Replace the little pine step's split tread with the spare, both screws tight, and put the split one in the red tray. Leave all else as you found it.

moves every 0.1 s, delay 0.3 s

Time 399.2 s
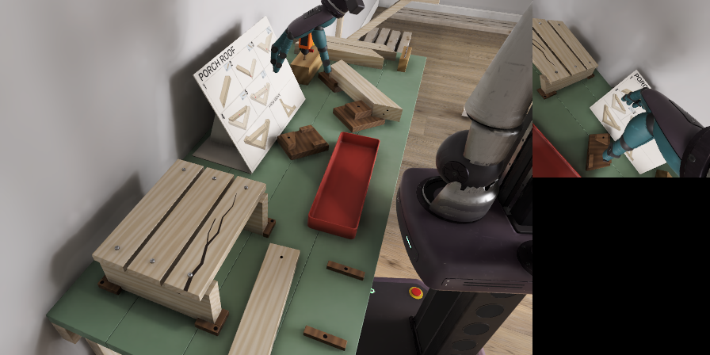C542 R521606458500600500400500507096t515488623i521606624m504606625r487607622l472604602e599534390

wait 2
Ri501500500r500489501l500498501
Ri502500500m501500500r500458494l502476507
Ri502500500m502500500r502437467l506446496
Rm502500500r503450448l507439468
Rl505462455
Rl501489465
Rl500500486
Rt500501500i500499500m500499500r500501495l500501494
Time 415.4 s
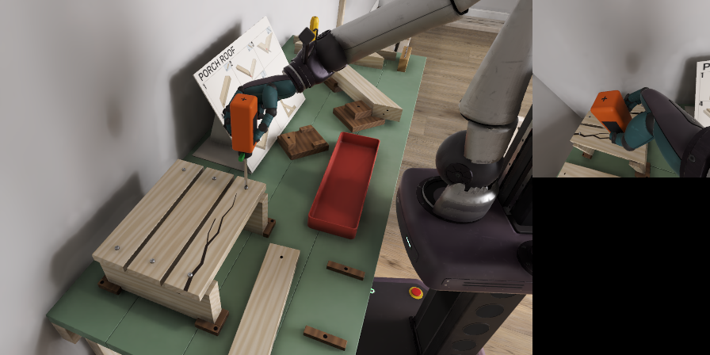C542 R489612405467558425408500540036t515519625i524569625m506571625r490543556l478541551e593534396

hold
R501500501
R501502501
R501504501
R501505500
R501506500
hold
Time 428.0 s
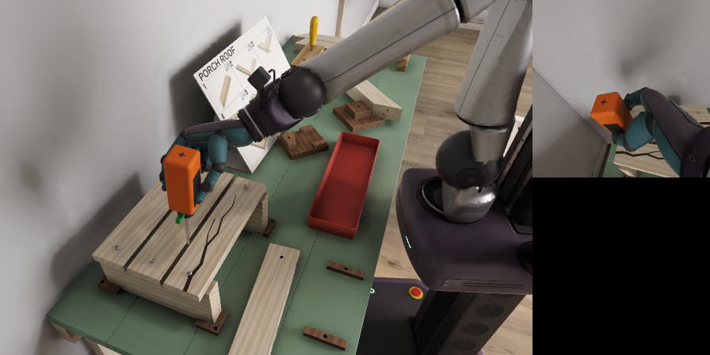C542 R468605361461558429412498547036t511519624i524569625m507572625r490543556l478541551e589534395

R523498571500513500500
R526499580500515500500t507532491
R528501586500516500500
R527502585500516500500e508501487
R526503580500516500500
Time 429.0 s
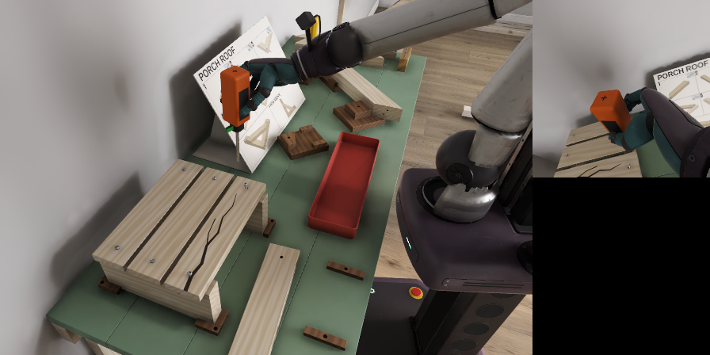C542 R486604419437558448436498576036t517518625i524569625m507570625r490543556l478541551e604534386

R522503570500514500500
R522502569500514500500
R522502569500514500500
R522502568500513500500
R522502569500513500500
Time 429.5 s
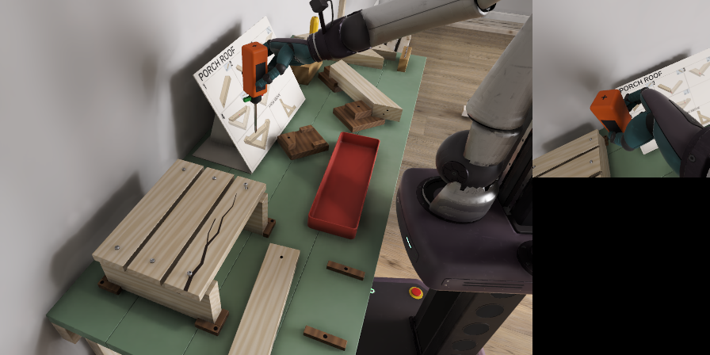C542 R495606448428558461451498587036t518518625i524569625m507570625r490543556l478541551e599534390

R522502569500513500500
R522502569500514500500
R522502568500514500500
R522503568500514500500
R522503568501513500500
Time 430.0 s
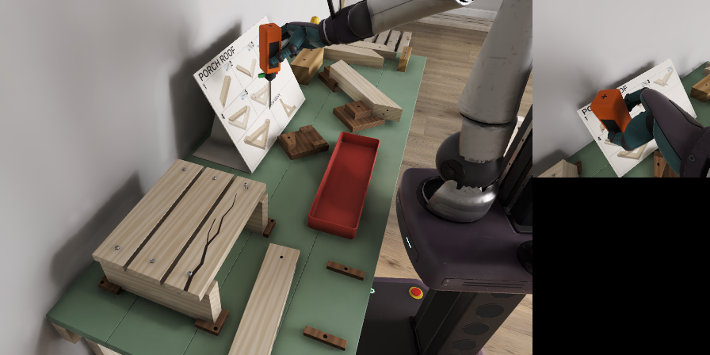C542 R505607477422558475468498595036t519518625i524569625m507570625r490543556l478541551e592534399

R522502568501513500500
R521502568501513500500
R521501569500514500500e488512536
R523502574500515500500
R525502579500516500500
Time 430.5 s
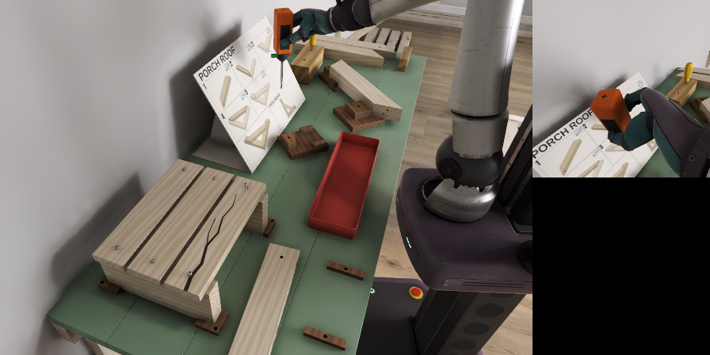C542 R514608506419558490486498599036t519518625i524569625m507570625r490543556l478541551e585537412

R526504582500517500500
R525504582501517500500
R524505577501516500500
R521505571501515501500
R519506562501513501500
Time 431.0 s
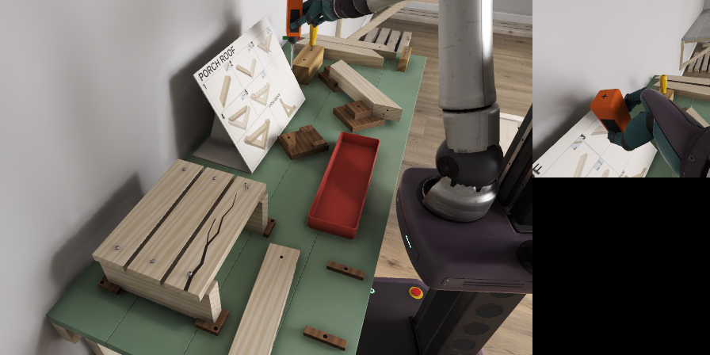C542 R524610538419558507507498600036t519518625i524569625m507570625r490543556l478541551e580544429

R517507555501512500500
R516509551500511500500
R515512550500511500500
R514518546500510500500
R512524539501509500500
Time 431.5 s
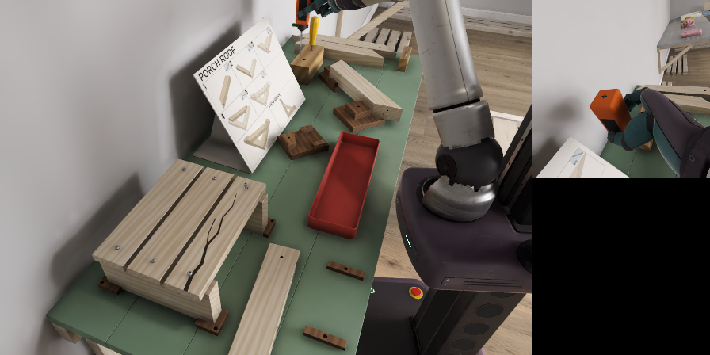C542 R533613568422558523527498596036t519518625i524569625m507569625r490543556l478541551e575556446

R508522525
R505517512
R502508503
Rt501533491i498484496
hold
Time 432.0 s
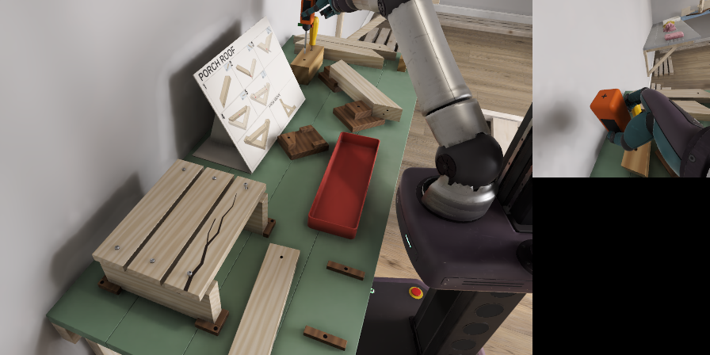C542 R539621586426559533539498592036t519518625i524569625m507569625r490543556l478541551e571569458

hold
hold
hold
hold
R501498498
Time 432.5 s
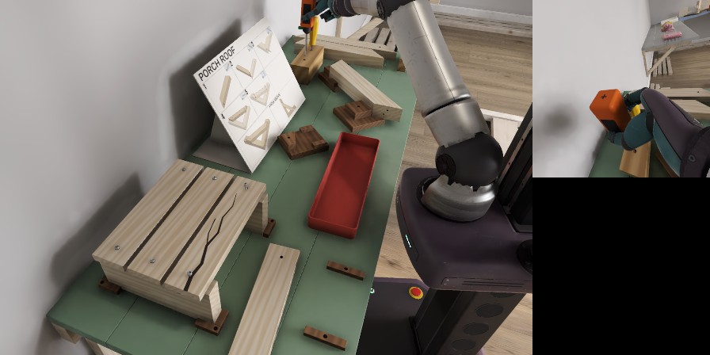C542 R539624587426558534540498592036t518518625i525569626m507570625r490543556l478541551e572571459

R501498497
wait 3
R500501498
R499504498500500501500
R499506498
R500506498
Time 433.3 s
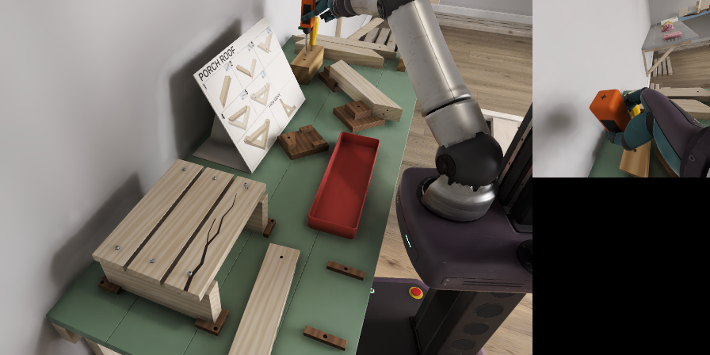C542 R539624587426558534540498592036t518518625i525569626m507570625r490543556l478541551e572570459

R501505499t503533490i497484495
R501505499501500500500
hold
hold
R501499498
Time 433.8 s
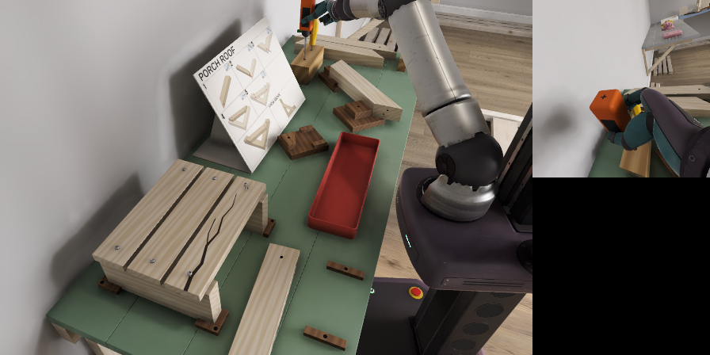C542 R538627587426558534540498592036t518518625i524569625m507569625r490543556l478541551e573571460

hold
hold
hold
R501506500500493500500
R501514501500485500500
R502521502500479500500
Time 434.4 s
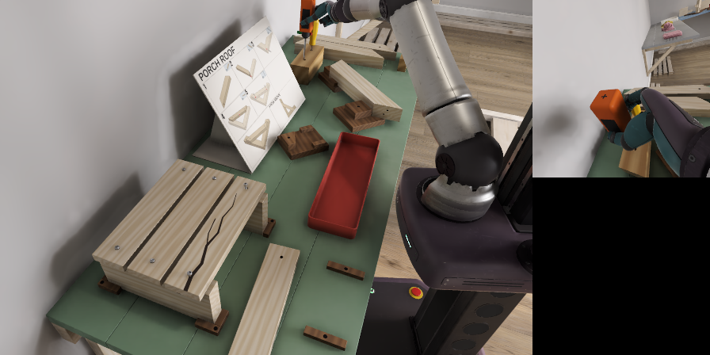C542 R538628587426558534540497592036t519518625i523569625m507569625r490543556l478541551e573571460

R502522502500477501500
R501522501500476501500
R501521501500477501500
R502519500500483500500
R502516499500489500500t502526494i499488497m499489496
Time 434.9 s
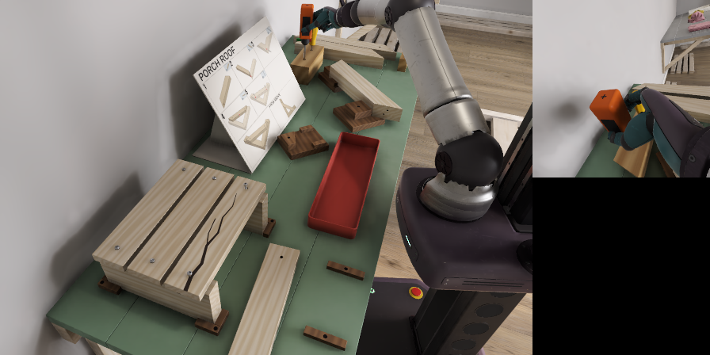C542 R538635587420558516518497598036t519518625i523569625m507569625r490543556l478541551e579578466

R501510499t500509499i500496499m500496499
Rt500499500i500501500m500501500
Rt500497500i500503500m500503500
Rt501496500i500505500m500505500
Rt499494499i500511500m500510500r500498504l500500503
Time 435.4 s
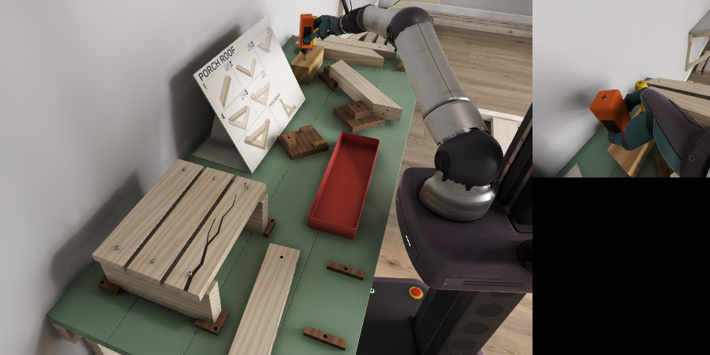C542 R538642587418558500498498600038t518517625i524569625m506570625r490543556l478541551e585591474

Rt498497499i500508500m500507500l500499503
Rt497500500r500498507l501498506
Rt498502500m500502500r500500504l500499503
Rt499502500m500502500r500500504l500500503
Rm500503500l500500502
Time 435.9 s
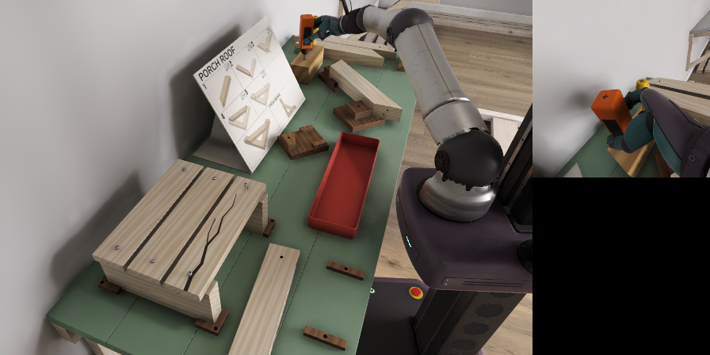C542 R538642587418558500498498600053t517511624i524580625m507578625r490541559l478541554e585592474

Rr500500502
R501499499r500500502
Rm499503500l500500501
Rr500499501
R507495499t499495500i500506500m499510500
R518488499m499512500l501499501e503495499
R527482498500501500500t500492500i500507500m500515500e507488496
R528480497500503500500t500495500i500504500m500508500
